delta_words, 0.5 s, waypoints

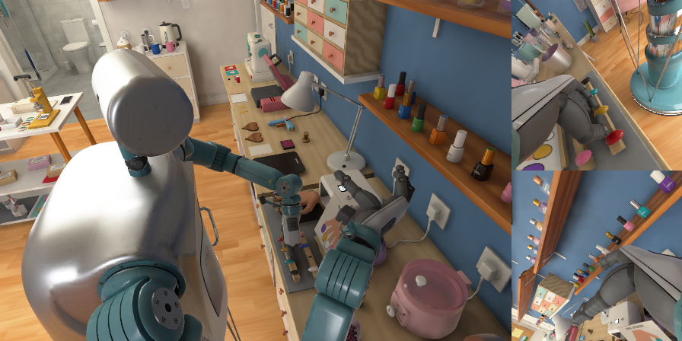R 185 380 484, -7 -14 99, 99 9 9, 96, tips 15 -12 123, 21 106 124, 4 106 125. L 31 835 690, -11 99 12, -18 -14 97, 9, tips 17 -30 107, 18 -63 108, 7 -44 72. Base. Camera 863, -5 59 81, 100 9 0

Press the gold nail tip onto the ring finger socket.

R right 0 L right 1 up 11 tipnear 4 tipright 4 open 1t500501500i500499500m499500501 B500500500
